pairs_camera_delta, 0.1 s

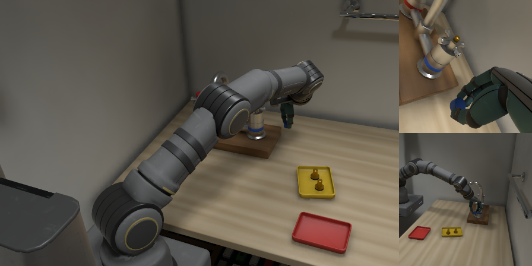R 249 -31 1226, 9 84 54, -8 -54 84, 15, tips 13 26 104, 18 53 105, 3 52 104. Base. Camera 763, -8 -84 -54

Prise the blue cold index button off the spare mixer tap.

position x=+11 y=+48 z=+26 rotation rx=+0.0 ry=+0.1 rz=-0.1 grip=-15 thumb thumb_x=+2 thumb_y=+10 thumb_z=-3 index index_x=-1 index_y=-8 index_z=-3 middle middle_x=+0 middle_y=-1 middle_z=-1 | base forward=+0 left=+0 turn_left=+0.0
